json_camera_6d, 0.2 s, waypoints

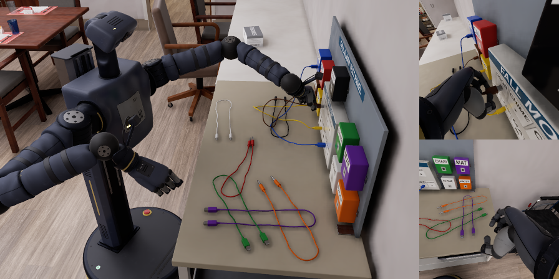R -114 123 1087, 30 46 84, 85 28 -45, 14, tips 18 26 107, 18 67 108, 6 43 75, -10 40 67, -21 39 59. L 436 -132 1564, 53 74 42, -21 60 -78, 5, tips 17 -33 107, 18 -60 109, 6 -45 63, -10 -44 55, -22 -42 51. Base. Camera 941, -4 -82 -57
{"right": {"position": [-0.114, 0.123, 1.087], "rotation": [0.439, -0.845, 0.306, 0.848, 0.276, -0.453], "gripper": 0.014, "thumb": [0.018, 0.026, 0.107], "index": [0.018, 0.067, 0.108], "middle": [0.006, 0.043, 0.075], "ring": [-0.010, 0.040, 0.067], "little": [-0.021, 0.039, 0.059]}, "left": {"position": [0.436, -0.132, 1.564], "rotation": [0.824, -0.319, -0.468, -0.210, 0.595, -0.776], "gripper": 0.005, "thumb": [0.017, -0.033, 0.107], "index": [0.018, -0.060, 0.109], "middle": [0.006, -0.045, 0.063], "ring": [-0.010, -0.044, 0.055], "little": [-0.022, -0.042, 0.051]}, "base": [0.000, 0.000, 0.000]}

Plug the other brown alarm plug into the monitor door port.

{"right": {"position": [-0.112, 0.123, 1.087], "rotation": [0.442, -0.843, 0.308, 0.848, 0.280, -0.450], "gripper": 0.015, "thumb": [0.018, 0.026, 0.107], "index": [0.017, 0.068, 0.108], "middle": [0.006, 0.044, 0.075], "ring": [-0.010, 0.040, 0.066], "little": [-0.021, 0.039, 0.059]}, "left": {"position": [0.439, -0.130, 1.563], "rotation": [0.822, -0.324, -0.467, -0.205, 0.598, -0.775], "gripper": 0.000, "thumb": [0.023, -0.066, 0.081], "index": [0.027, -0.029, 0.080], "middle": [0.006, -0.045, 0.062], "ring": [-0.010, -0.044, 0.055], "little": [-0.022, -0.043, 0.050]}, "base": [0.000, 0.000, 0.000]}
